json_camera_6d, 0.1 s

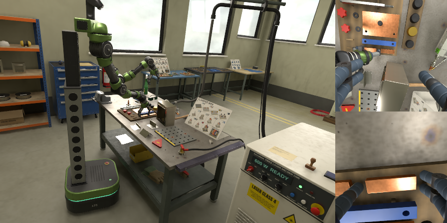R -243 38 2134, -10 93 36, -79 15 -60, 89, tips 0 -53 145, 12 53 146, -12 53 146. L -146 -297 2123, -10 93 36, 78 -15 60, 88, tips 0 53 146, 12 -52 147, -12 -52 147. Base. Camera 1617, 10 -93 -36
{"right": {"position": [-0.243, 0.038, 2.134], "rotation": [0.611, 0.344, -0.713, -0.785, 0.150, -0.601], "gripper": 0.089, "thumb": [0.000, -0.053, 0.145], "index": [0.012, 0.053, 0.146], "middle": [-0.012, 0.053, 0.146]}, "left": {"position": [-0.146, -0.297, 2.123], "rotation": [-0.612, -0.343, 0.712, 0.785, -0.154, 0.600], "gripper": 0.088, "thumb": [0.000, 0.053, 0.146], "index": [0.012, -0.052, 0.147], "middle": [-0.012, -0.052, 0.147]}, "base": [0.000, 0.000, 0.000]}

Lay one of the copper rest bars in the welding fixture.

{"right": {"position": [-0.242, 0.038, 2.134], "rotation": [0.611, 0.343, -0.713, -0.785, 0.150, -0.601], "gripper": 0.078, "thumb": [0.000, -0.047, 0.145], "index": [0.012, 0.047, 0.146], "middle": [-0.012, 0.047, 0.146]}, "left": {"position": [-0.146, -0.297, 2.124], "rotation": [-0.612, -0.343, 0.712, 0.785, -0.154, 0.600], "gripper": 0.089, "thumb": [0.000, 0.054, 0.145], "index": [0.012, -0.053, 0.147], "middle": [-0.012, -0.053, 0.147]}, "base": [0.000, 0.000, 0.000]}
